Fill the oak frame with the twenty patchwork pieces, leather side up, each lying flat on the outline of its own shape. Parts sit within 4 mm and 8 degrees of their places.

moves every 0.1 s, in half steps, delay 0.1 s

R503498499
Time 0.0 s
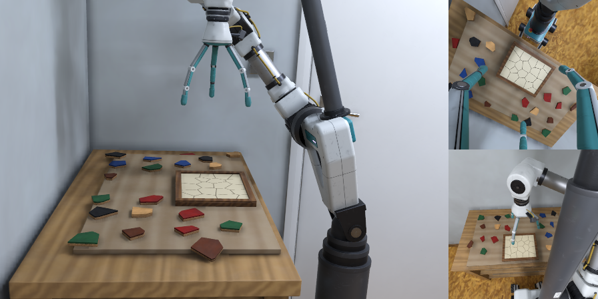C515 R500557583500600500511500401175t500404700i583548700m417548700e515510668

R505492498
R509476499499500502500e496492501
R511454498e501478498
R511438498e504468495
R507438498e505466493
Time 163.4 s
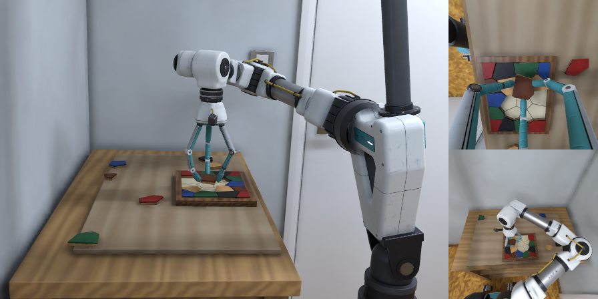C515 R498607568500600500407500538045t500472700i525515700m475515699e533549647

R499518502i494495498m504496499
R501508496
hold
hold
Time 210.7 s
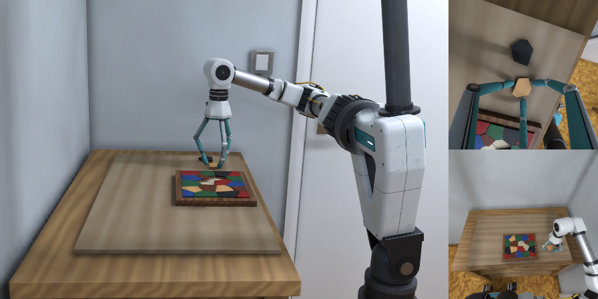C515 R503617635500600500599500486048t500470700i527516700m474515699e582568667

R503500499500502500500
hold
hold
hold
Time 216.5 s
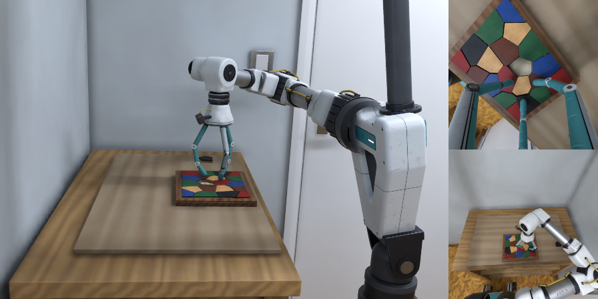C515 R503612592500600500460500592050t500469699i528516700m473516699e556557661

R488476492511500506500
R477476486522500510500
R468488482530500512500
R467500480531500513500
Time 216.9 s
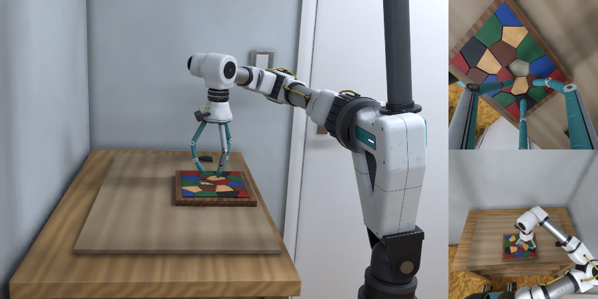C515 R501609592497600505460494591050t500469699i528516700m473516699e552555659

R477512486522500510500
R492520493
R500520500
R502514501
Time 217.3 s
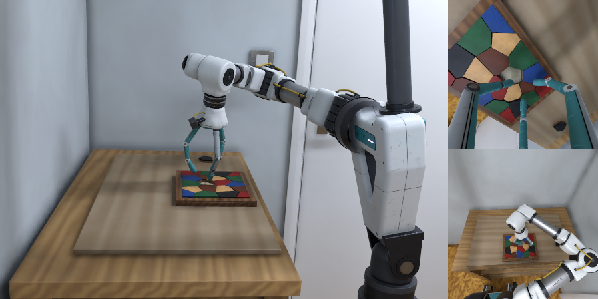C515 R496611590492598520461479589050t500469699i528516700m473516699e542552654

R504506501
R506500502
R507498505
R506496506
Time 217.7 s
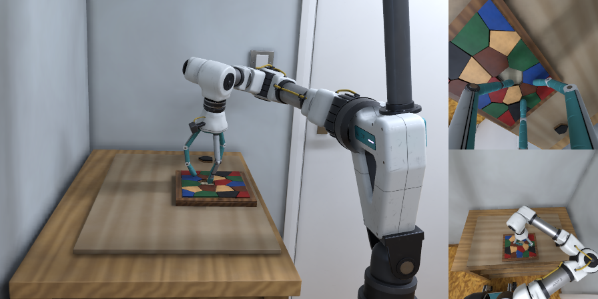C515 R496613591492598520461479589050t500469699i528516700m473516699e543553654

R506498506
R506498506
hold
R504496499
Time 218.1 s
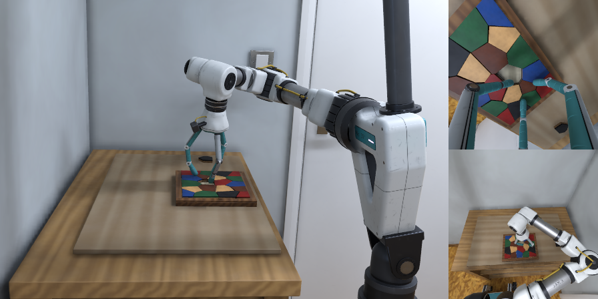C515 R497613592491598520461479589050t500468699i528516700m473516699e544554655

R503494497
R502492494
R500484494
R499476496
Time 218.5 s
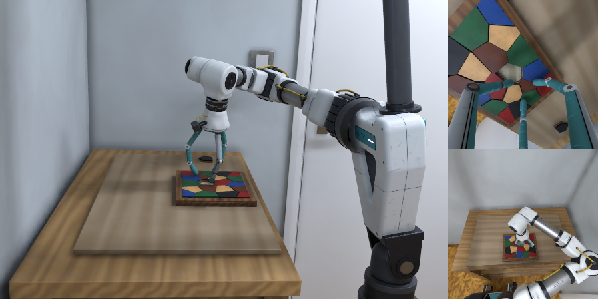C515 R497613592491598520461479589050t500468699i528516700m473516699e545554655

R499478496
hold
hold
hold
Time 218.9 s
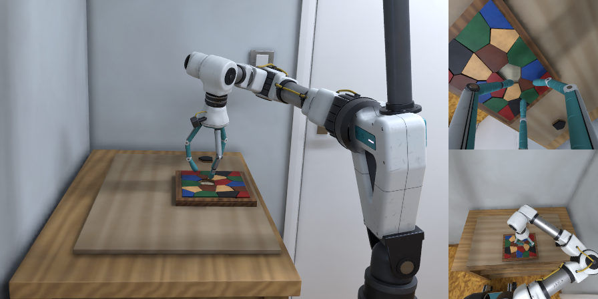C515 R497610592491598520461479589050t500468699i528516700m473516699e544553655

R503478499t500498500i501501499m498501500
R503462503
R501466522497506501500i501501500
R500486549496514501500
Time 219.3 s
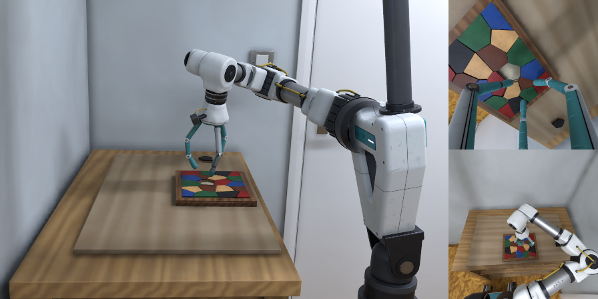C515 R497607592492598520461479589053t500467699i528517699m472516699e544552655

R497498588491524501500
R494500619487532500500
R495498636485536501500
R496498638485536499500
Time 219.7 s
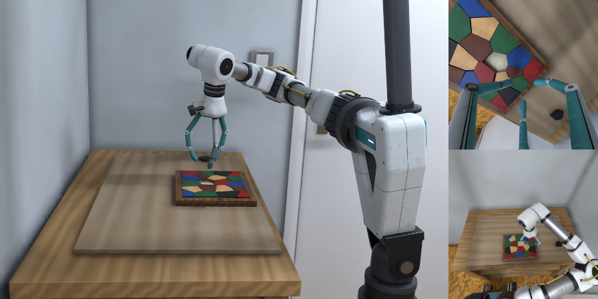C515 R496605605493599515472483595054t500467699i529517700m471517699e555556660

R494496638487536500500
R494496638488536498500
R494496638488538498500
R495502634489536496500
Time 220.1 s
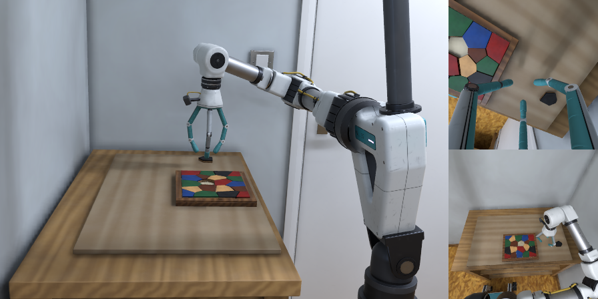C515 R495605630497600507494493600054t500467699i529517700m471517699e571561665

R495518613491532497500
R496534585494524498500
R500540549
R502534520e510512501
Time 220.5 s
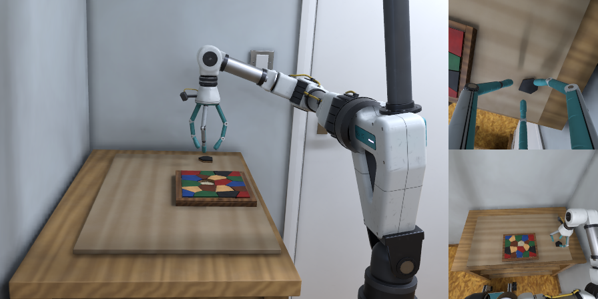C515 R494609651500600500515500599054t500467699i529517700m471517699e577562666

hold
R501508496
R501498496
hold
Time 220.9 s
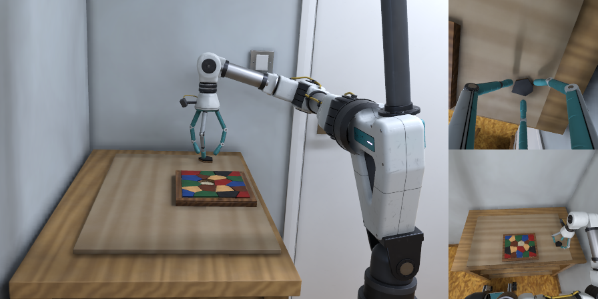C515 R493614654500600500517500599054t500467699i529517700m471517699e579564666

hold
R504502499
R507506498500502500500
R507512498
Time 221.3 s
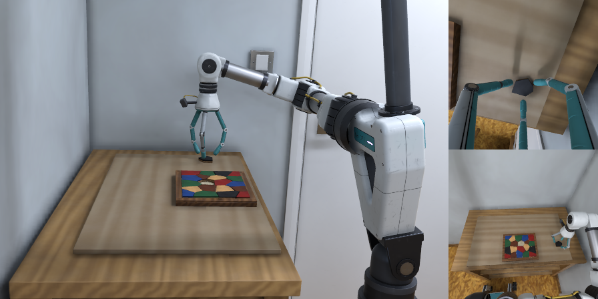C515 R494614654500600500516500599054t500467699i529517700m471517699e579564667

R503516497
R501514498
R503510499
R503504499
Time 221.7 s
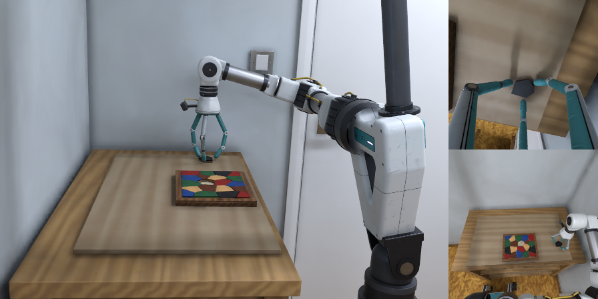C515 R494617654500600500517500598054t500467699i529517700m471517699e580564667

hold
hold
hold
Rt500505500i496497500m504498500
hold
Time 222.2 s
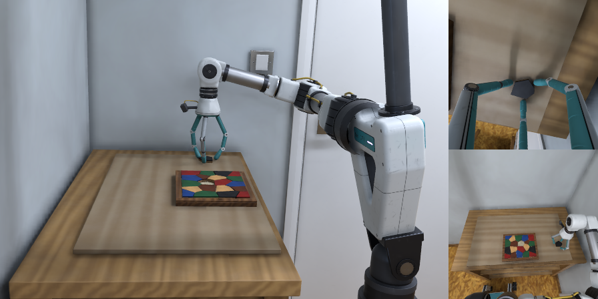C515 R494618654500600500517500598054t500467699i529517700m471517699e580564667

Rt500505500i496497500m504498500
Rt500505500i495497500m504498500
Rm504498500
Rt500502499i497498499m502498499
Rt500504499i494497498m505497499
